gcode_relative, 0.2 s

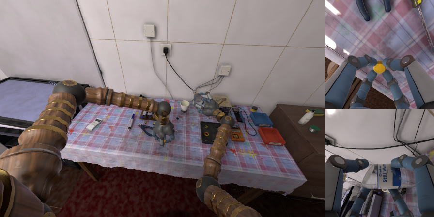R 939 -159 925, 84 54 -6, -16 14 -98, 77, tips 0 -49 178, 51 -1 178, -2 47 177, -47 2 178. L 609 79 804, 0 0 -100, 100 -3 0, 26, tips 0 22 179, 23 0 179, 0 -24 179, -23 0 179. Camera 102 12 1533, 75 11 -66, 14 -99 0

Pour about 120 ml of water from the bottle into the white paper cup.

T1 G91 G1 X30.0 Y-3.2 Z-9.4 A-6.8 B-3.8 C0.1 S62.2
T1 M100 (middle) 1.3 -0.1 0.9
T2 G91 G1 X-0.1 Y-0.7 Z4.1 A0.0 B-0.2 C2.7 S11.3
